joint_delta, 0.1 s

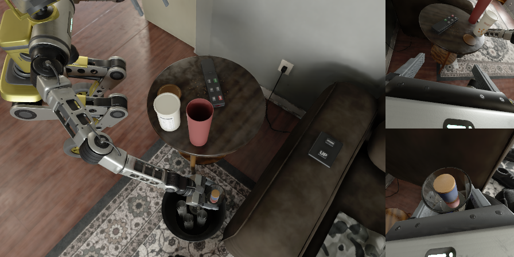R joints 60 61 -102 46 -84 -4 9, 566 -628 414, 79 -27 -54, -30 -95 4, 76. L joints 49 35 -17 124 -97 86 6, 422 84 751, 36 -77 -53, -87 -48 11, 110. Torso joints 26. Camera 444 -819 1430, 7 45 -89, 99 -15 0

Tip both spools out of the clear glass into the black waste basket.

R518510483517583501422494 L509497501497503506504500 T489
